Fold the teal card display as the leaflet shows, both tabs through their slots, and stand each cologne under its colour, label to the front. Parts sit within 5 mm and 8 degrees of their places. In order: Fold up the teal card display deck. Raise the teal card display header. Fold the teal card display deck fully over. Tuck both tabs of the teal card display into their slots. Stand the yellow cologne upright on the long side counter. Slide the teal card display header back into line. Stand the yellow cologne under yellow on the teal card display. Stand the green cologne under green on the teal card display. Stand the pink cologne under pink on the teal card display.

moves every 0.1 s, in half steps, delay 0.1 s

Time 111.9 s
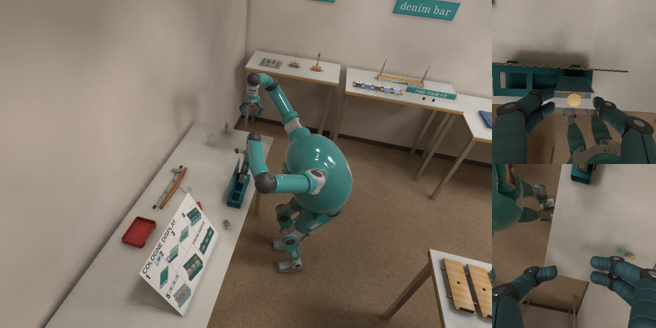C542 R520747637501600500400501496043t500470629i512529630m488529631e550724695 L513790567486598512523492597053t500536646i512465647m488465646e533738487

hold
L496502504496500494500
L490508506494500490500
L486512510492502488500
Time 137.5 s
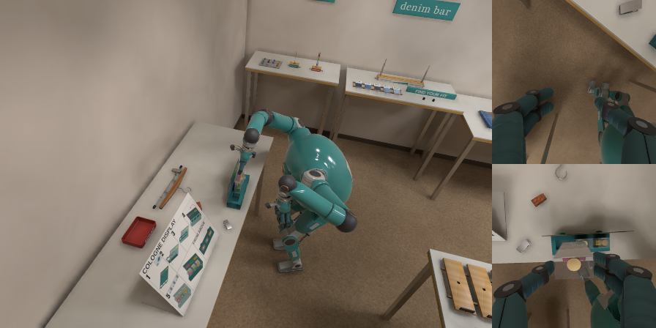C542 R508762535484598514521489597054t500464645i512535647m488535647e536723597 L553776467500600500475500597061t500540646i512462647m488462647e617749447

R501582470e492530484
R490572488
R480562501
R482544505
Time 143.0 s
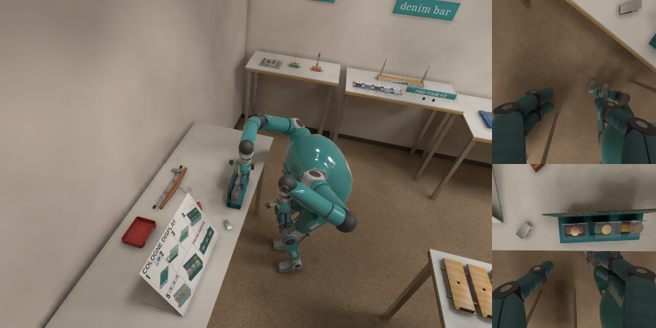C542 R513777529500600501521499598061t500461645i512539647m488539647e527733600 L553776468500600500475500597061t500540646i512462647m488462647e617750447

R526466495
R510484498
R504496498
hold
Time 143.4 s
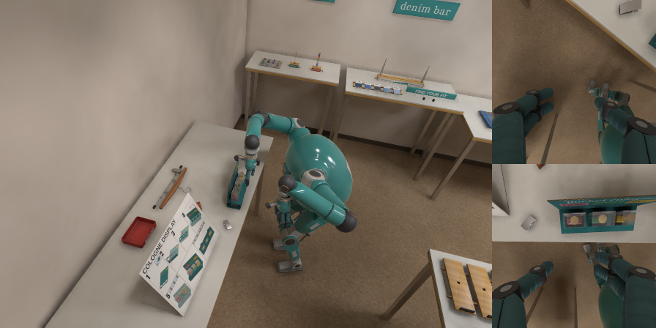C542 R517770528500600500521500598061t500461645i512539647m488539647e530728600 L553776468500600500475500597061t500540646i512462647m488462647e617750447

hold
hold
hold
hold
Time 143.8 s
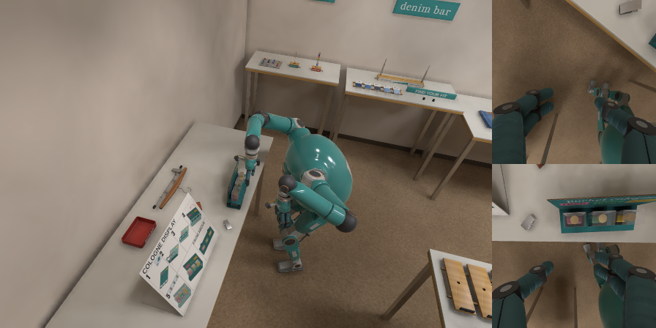C542 R518771528500600500521500598061t500461645i512539647m488539647e530728599 L553776468500600500475500597061t500540646i512462647m488462647e617750447

hold
hold
hold
hold
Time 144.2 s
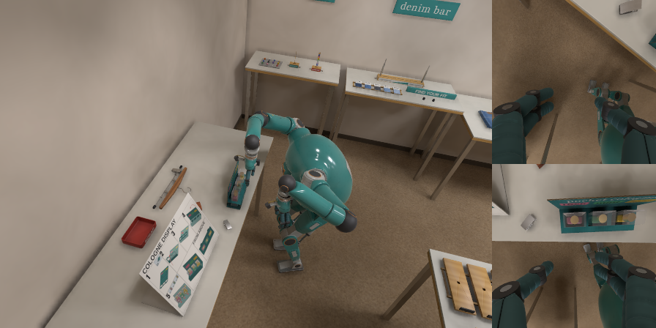C542 R518771528500600500521500598061t500461645i512539647m488539647e530728599 L553776468500600500475500597061t500540646i512462647m488462647e617750447

done
